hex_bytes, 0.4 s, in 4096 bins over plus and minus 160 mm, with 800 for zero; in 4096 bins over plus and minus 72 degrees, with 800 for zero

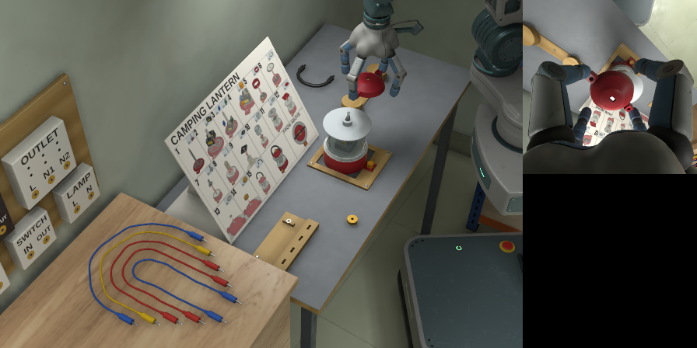R 223 1149 1381, -2 100 -1, -63 -2 -77, 103, tips 0 -54 157, 66 0 157, 0 67 158, -66 0 158. Base. Camera 1370, -2 73 68, 100 3 0

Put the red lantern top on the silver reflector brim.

78AA809947F180A73A73B800800800800800800800800800800800800800800800
